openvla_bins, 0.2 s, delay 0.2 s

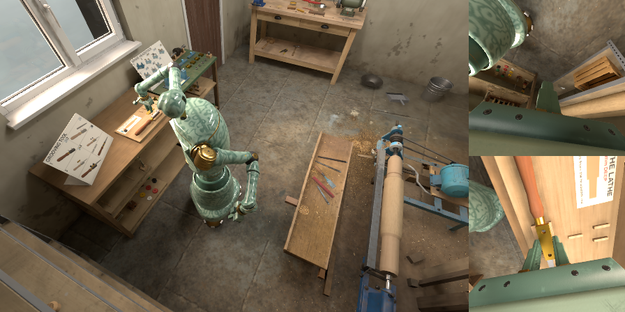R -676 -364 1778, 1 60 80, -90 -34 26, 23. L -24 375 1361, -51 51 69, -4 79 -61, 0. Base. Camera 2059, 0 -60 -80

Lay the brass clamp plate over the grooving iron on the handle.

132 127 133 129 128 129 0 128 128 128 128 128 128 0 128 128 128
